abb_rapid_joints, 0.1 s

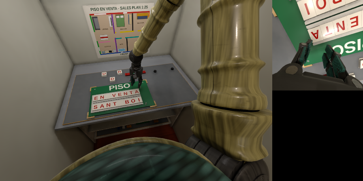R joints 142 17 5 117 -36 -30 74, 651 -282 81, -1 -1 -100, 74 67 -1, 44. Torso joints 631. Head -25 48. Camera 122 -34 648, 61 -28 -74, -42 -91 0
MoveAbsJ [141.6,17.1,5.0,116.9,-36.0,-29.9,73.6], vmax, fine, tool0;
g_MoveTo 43.8;
Set_torso [631.3];
Set_head [-25.0,48.0];

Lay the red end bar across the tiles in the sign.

MoveAbsJ [138.5,15.8,4.1,108.7,-28.5,-32.9,82.1], vmax, fine, tool0;
